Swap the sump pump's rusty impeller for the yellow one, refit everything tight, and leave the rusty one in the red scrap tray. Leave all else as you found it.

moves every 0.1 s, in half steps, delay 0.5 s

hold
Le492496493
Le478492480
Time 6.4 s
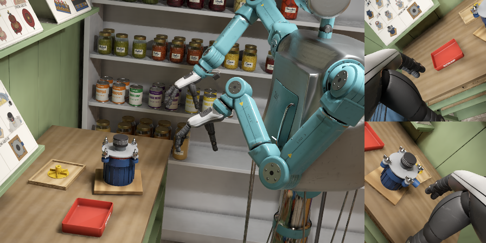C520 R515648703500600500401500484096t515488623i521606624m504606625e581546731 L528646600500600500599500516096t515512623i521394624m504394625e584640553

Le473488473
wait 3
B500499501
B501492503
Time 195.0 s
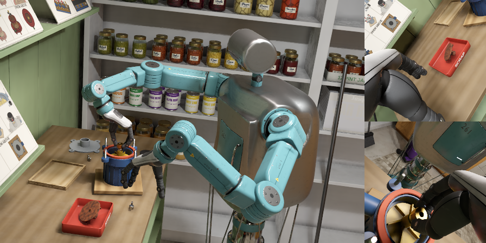C520 R460680671499600500595501470016t516531624i524563625m506561625e482624726 L491664559500600501590500456095t515509624i521402626m504397626e570655537

R500500500497600499500e534460559 Le502498499
R500500500500590500500
R500500500500576500500e522446516
R503500501497568499500
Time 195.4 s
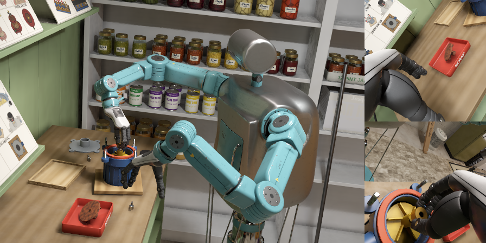C520 R460680671499600501551501414016t516531624i525562625m506561625e486622743 L491664559500600501590500456095t515509624i521402626m504397626e570655537

R503500501497566499500e511474504
R502500499499566498500e501508506
R502500499499568498500e493532504
R502500499500570500500e487538496
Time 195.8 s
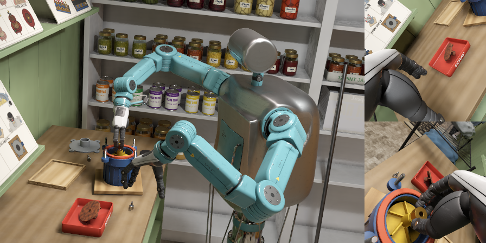C520 R460680671499600501478501402016t516531624i525562625m506561625e494611756 L491664559500600500590500456095t515509624i521402626m504397626e571655537

R502500499500584500500e477530473
R501500497500602500500
R501500497500614500500
R501500497500616500500e464488397
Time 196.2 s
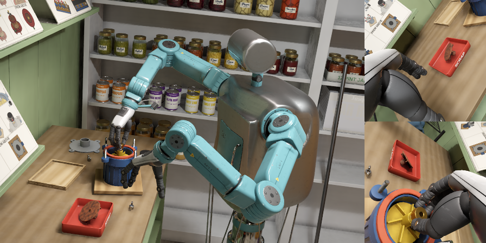C520 R461680671500600500440500420016t516531624i525562625m506561625e496609757 L491664559500600500590500456095t515509624i521402626m504397626e571655537

R501500497500616500500e471484389
R499500498502616499500
R499500498502614499500e484496398
R501500497502614499500e498482403 Le500498500
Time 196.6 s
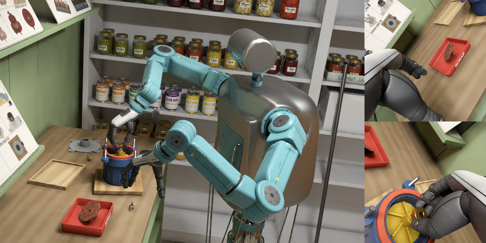C520 R461680671500600500401500484016t516531624i525562625m506561625e489614747 L491664560500600500590500456095t515509624i521402626m504397626e571655537

R499500498502616499500e507474407
R499500498500612500500e509480417
R499498498500578500500e508488449
R499498498499534498500
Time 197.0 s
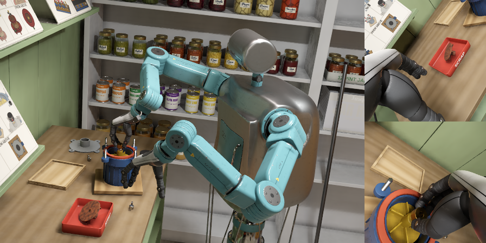C520 R461680671500600499422500562016t515531624i525562625m505561625e484612725 L491664559500600500590500456095t515509624i521402626m504397626e571655537

hold
hold
Rt504521493i497487496m500490496
R500500500499498498500t502509498i499495499m500496499
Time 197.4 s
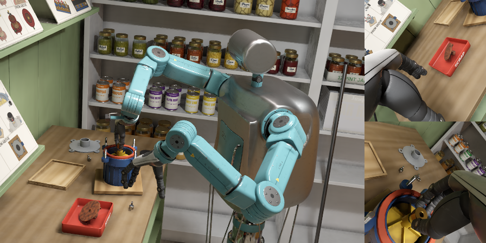C520 R461680671499600500479500598016t515531624i525562625m505561625e485608711 L491665559500600500590500456095t515509624i521402626m504397626e571655537

Rt500499500i500501500m500501500
R502500499499490498500t500499500
R502500499502452499500t500499500i500502500m500502500
R500500500502412499500t500499500i500502500m500502500e505474540
R500500500500390500500t500496500i500505500m500504500
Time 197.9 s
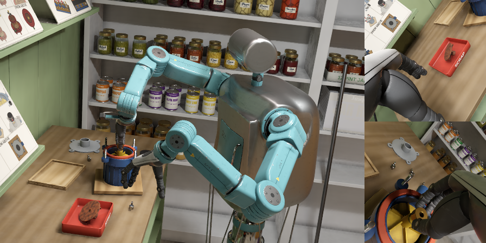C520 R461680671499600500487500599016t515531624i525562625m505561625e485608709 L491664559500600500590500456095t515509624i521402626m504397626e571655537

R502500499499386498500m501505500e509474574
R503500501499388498500t500497500i499503500m501503500
R502500499500388500500t501499500
R500500500500388500500
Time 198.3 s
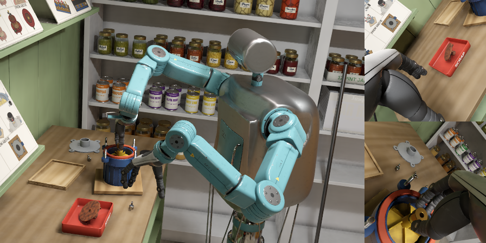C520 R460680671499600500463500593021t515528625i525563626m505564625e486605713 L491664559500600501590500456095t515509624i521402626m504397626e571655537

R500500500500388500500t500501500
R501500502500390500500
R499500503500392500500
R498500501499408498500
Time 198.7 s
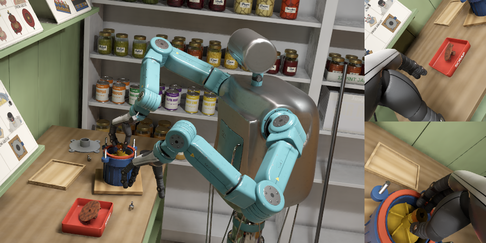C520 R461680670500600500407500536029t515525625i524568626m506568625e488602731 L491664559500600501590500456095t515509624i521402626m504397626e571655537

R496500502497424499500
R496500500497432499500
R496500500500434500500e500526513
R497500499500434500500e493552513
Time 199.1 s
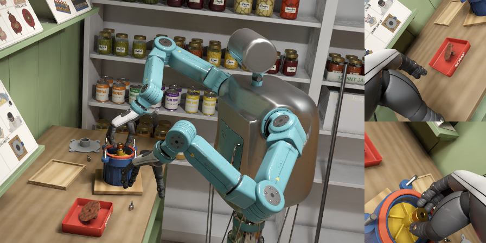C520 R461680670500600501410500456028t515525625i524568626m506568625e493606751 L491664559500600501590500456095t515509624i521402626m504397626e571655537

R498502501500434500500e490564507 Le502500499
R501500502500430500500e487562497
R500500500500416500500e476570474
R500500500500402500500
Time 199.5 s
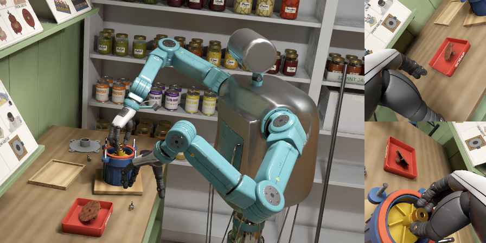C520 R461680670500600500448500415028t515525625i524568626m506568625e495609756 L491664559500600501590500456095t515509624i521402626m504397626e571655537

R500502500500392500500
R499498498500388500500
R502500499500386500500e466506394
R502502499501386502500e472492387
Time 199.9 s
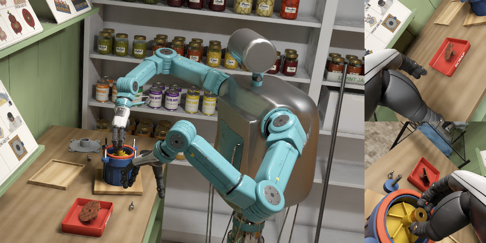C520 R461680671500600500496500400028t515525625i524568626m506568625e492623755 L491664559500600500590500456095t515509624i521402626m504397626e571655537

R499500498501386502500
R499500498504386503500e492490392
R500500500504386503500e497482401
R500498500503386505500e503462418
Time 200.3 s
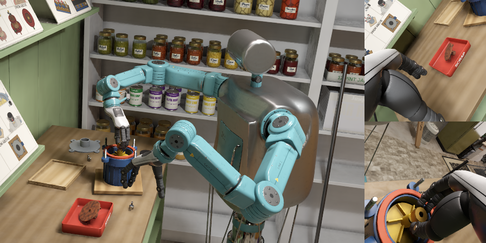C520 R460680671500600500560500420028t515525625i524568626m506568625e486629744 L491664559500600500590500456095t515509624i521402626m504397626e570655537

R498500501503386505500e506460436
R496498502502390504500e508458453
R498498501503426501500
hold
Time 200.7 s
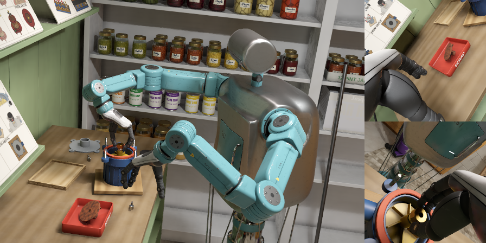C520 R461680670501600498600499500028t515525625i524568626m506568625e482627716 L491664559500600500590500456095t515509624i521402626m504397626e571654537

hold
R498502501501500502500
R500500500
hold
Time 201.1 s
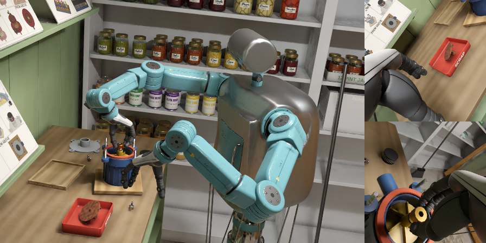C520 R461680670501600499570500571028t515525625i524568626m506568625e483619707 L491664559500600500590500456095t515509624i521402626m504397626e571654537

Rt500503500i500497500m500498500
Rt500506500i500494500m500495500
hold
Rt500505500i500494500m500495500
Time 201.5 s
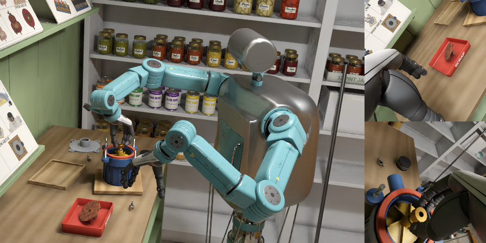C520 R461680670500600500566500575028t515525625i524568626m506568625e483619707 L491664559500600500590500456095t515509624i521402626m504397626e571654537

Rt500500499i500499500m500495500
Rm500498500
R500502500500506500500t501511497i499493498m500497498
R500502500500542500500t502521494i498488496m500493496
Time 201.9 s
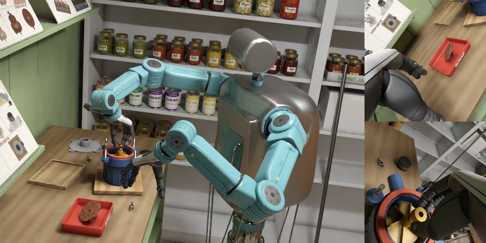C520 R461680670500600500566500575021t515529625i524565626m506565625e483619707 L491664559500600500590500456095t515509624i521402626m504397626e571654537

R500500500500584500500t502521494
R498500501500608500500e495510538
R500500500499614498500m499493497
R501500502499614498500t505521493i498488496m499492496
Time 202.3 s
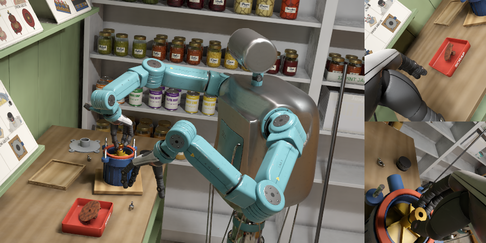C520 R461680671500600500566500575020t515528624i524564626m506562626e483619707 L491664559500600500590500456095t515509624i521402626m504397626e571654537

R501500502499614498500t505524492i497487496m499490496e502496597
R501500502500614500500t506526490i497486495m500490496
R503500501498614501500
R503500501498612501500e528486607
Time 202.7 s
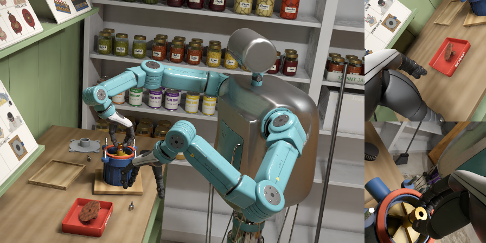C520 R460680670499600500597501523016t513531624i524563626m507562625e482622711 L491664559500600501590500456095t515509624i521402626m504397626e571654537

R503500501497612499500
R502500499497608499500e537466582
R502502499500602500500
R504500498500588500500
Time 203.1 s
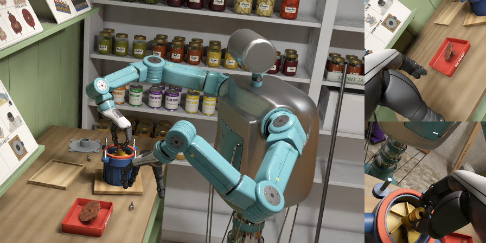C520 R460680671499600501576501435016t514531624i524562626m506561625e484621736 L491664559500600501590500456095t515509624i521402626m504397626e571655537

R504500498498572501500e522446513
R504500498498562501500
R504500498500558500500e512450489
R504502498500558500500e506476495
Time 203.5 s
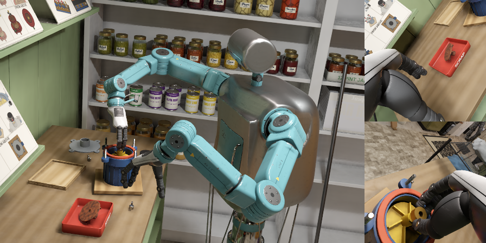C520 R460680671500600500516500401016t514531624i524563626m507561625e490617750 L491664560500600501590500456095t515509624i521402626m504397626e571655537

R504502498500558500500e498506501
R503502496500560500500e491528505
R503502496501564502500t508526490i497485495m499489495e484538495
R503500496501582502500e475536472
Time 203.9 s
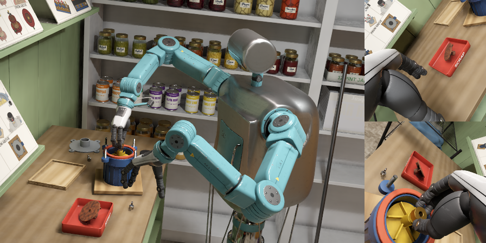C520 R460680671500600500458500409016t513531624i524562626m506561625e496603754 L491664559500600500590500456095t515509624i521402626m504397626e571655537

R501500497501602502500
R500500496501612502500
R500500496501614502500e466488394
R500500496501614502500
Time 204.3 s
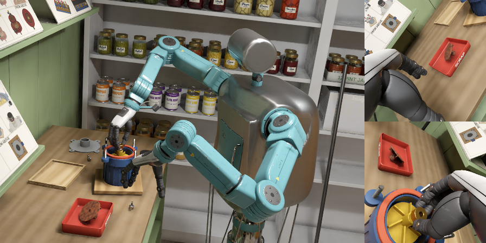C520 R461680671501600500423500436016t513531624i524562626m506561625e495607754 L491664560500600500590500456095t515509624i521402626m504397626e571655537

R500500496503614501500e481494391
R498500496503614501500e489498398
R498500496503614501500
R498502496502614499500e499508420
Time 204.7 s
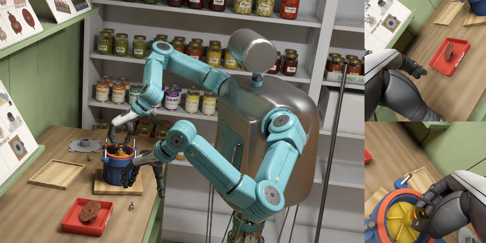C520 R461680671501600499400501509016t514531624i524563626m506561624e488608739 L491664560500600500590500456095t515509624i521402626m504397626e571655537

R499502498502606499500e508490427
R499500498501566502500
R497500499501524502500e504492478
R497500499
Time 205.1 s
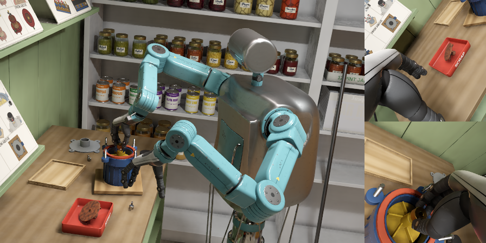C520 R461680671500600499440501580016t515531624i524563626m506561624e484609719 L491665559500600500590500456095t515509624i521402626m504397626e571655537

hold
Rt504520494i498488496m500493497
Rt501507498i499496499m500498499
Rt500499500i500501500m500501500
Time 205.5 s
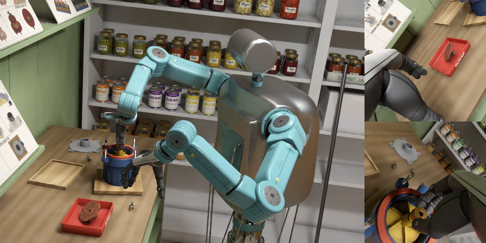C520 R461680671500600500487500599016t515531624i524563626m506561624e485607709 L491664559500600500590500456095t515509624i521402626m504397626e571655537

R497500499500496500500t500499500i500501500m500501500
R497500499500488500500t500498500i500502500m500502500
R498500501500452500500t501498500i500502500m500502500
R498500501500412500500t501495500i500505500m500505500
R500500500500390500500t500496500i500503499m500505500e506472560
R500500500500386500500t500498500m501505500
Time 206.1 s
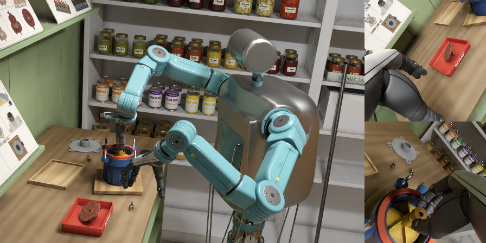C520 R461680670500600500487500599019t515530624i524565626m506562625e485607709 L491664559500600500590500456095t515509624i521402626m504397626e571655537

R502500499500388500500m501501500
R501500502500388500500e515492591
R501500502500388500500i500499500e517512608
R501500502500388500500
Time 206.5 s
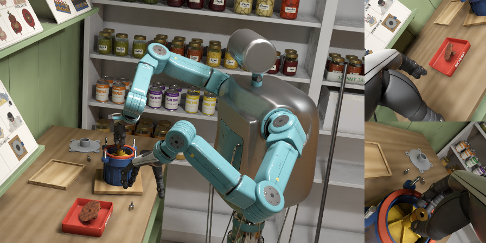C520 R460680670500600499445501584026t515526624i524568626m506566625e486603717 L491664559500600501590500456095t515509624i521402626m504397626e571655537

R501500502498390501500
R498500501498392501500
R498500501499408498500
R496500502499426498500
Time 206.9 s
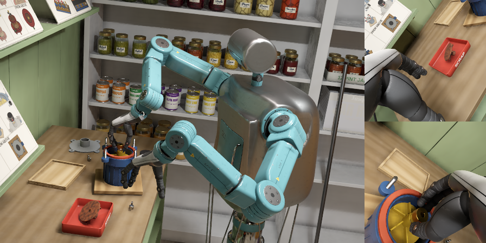C520 R461680670500600500401500515029t515525624i524569625m507569625e489602736 L491665559500600501590500456095t515509624i521402626m504397626e571655537

R497500499499434498500
R496500500500436500500e502516513
R497500499498436501500e497542515
R498500501498434501500e489564510
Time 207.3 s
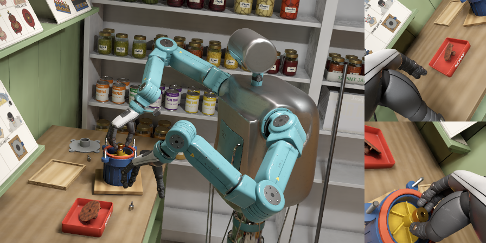C520 R461680671500600501420500440028t515525624i524568625m507568625e494607754 L491664560500600501590500456095t515509624i521402626m504397626e571655537

R499500503500430500500e486570498
R500500500500416500500e478570480
R500500500500404500500
R500502500500394500500
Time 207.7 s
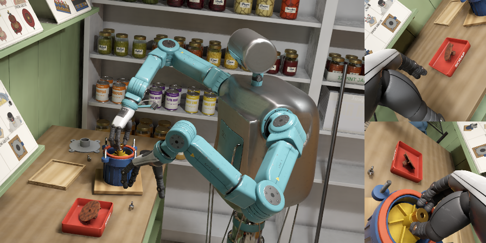C520 R461680670500600500457500409028t515525624i524568625m507568625e495612757 L491664559500600500590500456095t515509624i521402626m504397626e571655537

R501502497500388500500
R501500497500386500500
R499500498501386502500e472498388
R500500500502386504500
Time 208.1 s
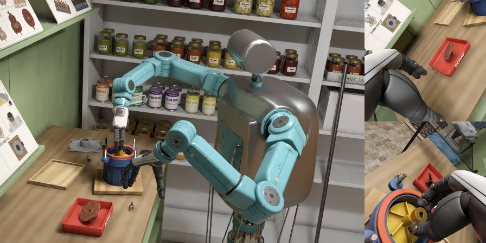C520 R460680671500600500512500401028t515525624i524568625m507568625e491625753 L491664559500600500590500456095t515509624i521402626m504397626e571654537

R500498500502386504500e487486390
R499500498504386503500e497484401
R497498499502386504500e502474416
R498498501502386504500e507460434
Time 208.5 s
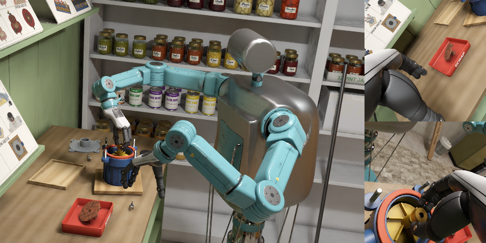C520 R461680671501600499574499432028t515525624i524568625m507568625e485629738 L491664559500600500590500456095t515509624i521402626m504397626e571655537

R498498501502388504500
R498500501504422503500e506476477
hold
R498500501501494502500
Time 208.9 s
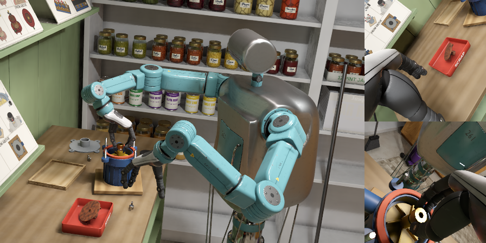C520 R461680670501600498600499509028t515525624i524568625m507568625e482627717 L491665559500600500590500456095t515509624i521402626m504397626e571655537

hold
Rt500502500i500499500m500499500
Rt500505500i500495500m500496500
hold
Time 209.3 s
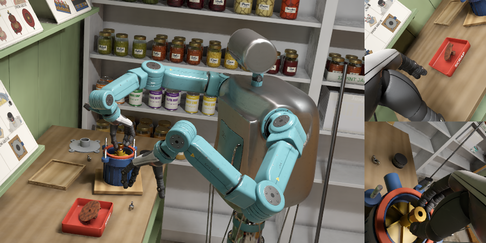C520 R461680670501600500568500573028t515525624i524568625m507568625e483621707 L491664559500600500590500456095t515509624i521402626m504397626e571655537

Rt500505500i500495500m500496500
Rt500499500i500495500m500496500
Rt500499500i499500500m500496500
R500500500500504500500i500501500m500496501
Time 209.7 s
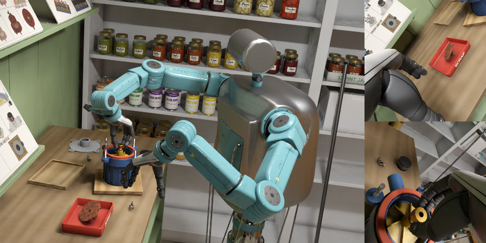C520 R461680670500600500566500575027t515526624i524568625m507568625e483620707 L491664559500600500590500456095t515509624i521402626m504397626e571655537

R499500498500538500500t501509498i499495499m500498499
R499500498500580500500t502517495i499490497m499494497
R498502501500606500500t502517495e495514538
R499500503500614500500t502518494i498489496m499492496
R499500503500614500500t503520493i498488496m500492496e498500580
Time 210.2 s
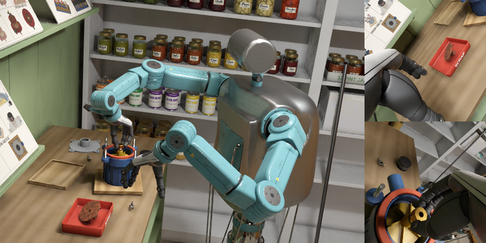C520 R461680671500600500566500575021t515527625i524564626m507562625e483620707 L491664559500600500590500456095t515509624i521402626m504397626e571655537

R501500502498614501500t504523492i498487496m500491496
R501500502498614501500t505525491i498486495m500490495e511492609
R501500502497614499500
R501500502499614498500m499490496e528488609
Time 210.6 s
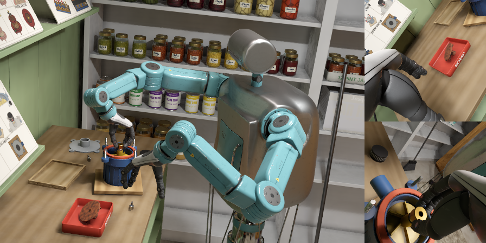C520 R461680670500600500597500525017t514530624i524562625m506562625e482623714 L491664559500600501590500456095t515509624i521402626m504397626e571655537

R501500502497614499500
R503500501498608501500e536474585
R503500501498600501500
R503500501498590501500e531454543 Le502500499
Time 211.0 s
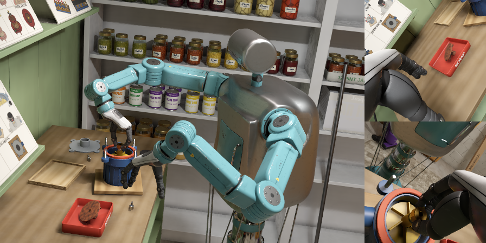C520 R460680670499600501584501445016t513530624i525562625m506561624e484622735 L491664559500600501590500456095t515509624i521402626m504397626e571655537

R504500500498576501500
R504500500498564501500
R504500500500560500500e511464499
R506500499500560500500e505486502
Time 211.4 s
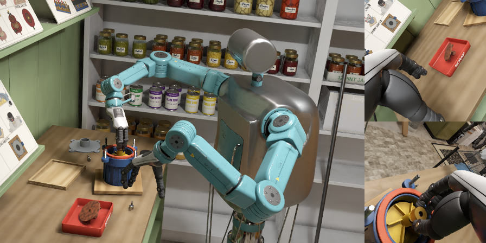C520 R460680671500600501518501402016t513530624i525561625m505561624e492617753 L491664560500600501590500456095t515509624i521402626m504397626e571655537

R505500497500564500500e498512505
R505500497500566500500t507525491m500491496e490530498
R505500497500574500500e482540487
R503500496501590502500e471536465
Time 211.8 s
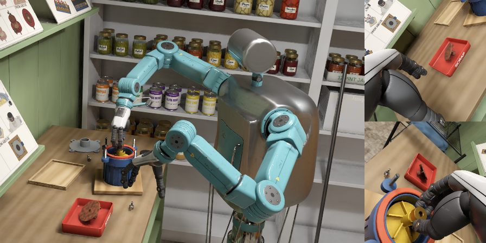C520 R460680671500600500469500405015t513530624i525561625m505560624e495609756 L491664559500600500590500456095t515509624i521402626m504397626e571654537

R503500496501606502500
R502500495499612503500t507525491i496485495e463492405
R502500495501614502500
R502500495501614502500e472486387
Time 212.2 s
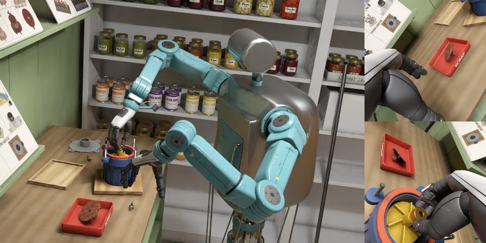C520 R460680671501600500425501434015t513531624i525562625m505561624e494612755 L491664560500600500590500456095t515509624i521402626m504397626e571655537

R500500496503614501500
R500500496503612501500e490494400
R500500496502612499500m501492497e502476402 Le500502500
R498500496502614499500e510468410
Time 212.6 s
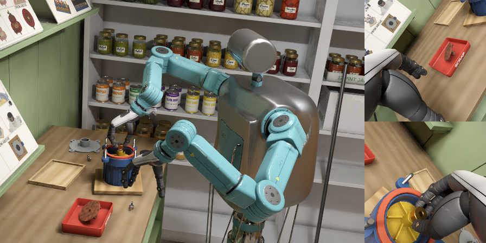C520 R461680671501600499400501505016t514530624i524562625m505560624e486613739 L491664560500600500590500456095t515509624i521402626m504397626e571655537

R498500496501598502500e511476429
R498500496501554502500
hold
hold
